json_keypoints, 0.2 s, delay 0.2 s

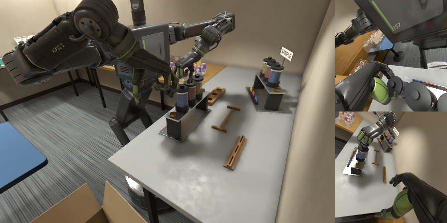R 401 -371 365, -1 -1 -100, 46 89 -1, 77, tips 15 1 124, 24 92 125, 6 93 126, -10 40 66, -21 39 59. L 291 -44 270, -2 -8 -100, 70 71 -7, 41, tips 15 -19 124, 24 -74 125, 7 -75 126, -10 -41 64, -22 -40 58. Base. Camera 683 -686 573, -52 68 -53, 81 58 -6
{"right": {"points": [402.1, -369.9, 485.0, 379.4, -413.6, 365.4, 423.6, -327.7, 364.7], "thumb": [14.9, 0.9, 124.4], "index": [24.0, 92.4, 125.5], "middle": [6.4, 92.6, 125.5], "ring": [-9.7, 40.4, 66.2], "little": [-21.4, 39.1, 59.2]}, "left": {"points": [293.4, -34.7, 389.2, 312.6, -22.3, 267.6, 269.8, -65.4, 271.7], "thumb": [14.8, -18.8, 124.2], "index": [23.6, -74.1, 125.4], "middle": [6.8, -75.2, 125.5], "ring": [-9.8, -41.0, 64.2], "little": [-21.7, -39.6, 57.6]}, "base": [0.0, 0.0, 0.000]}

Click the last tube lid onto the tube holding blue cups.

{"right": {"points": [401.7, -369.5, 485.3, 379.0, -413.1, 365.7, 423.1, -327.4, 364.9], "thumb": [15.2, 0.8, 124.5], "index": [24.0, 92.6, 125.5], "middle": [6.3, 92.9, 125.4], "ring": [-9.7, 40.4, 66.3], "little": [-21.2, 39.1, 59.3]}, "left": {"points": [309.3, 25.9, 440.7, 324.6, 42.9, 319.1, 291.0, -7.3, 322.9], "thumb": [14.9, -18.9, 124.2], "index": [23.5, -73.8, 125.5], "middle": [6.8, -75.1, 125.6], "ring": [-9.8, -40.0, 65.8], "little": [-21.8, -39.6, 59.2]}, "base": [0.0, 0.1, 0.000]}
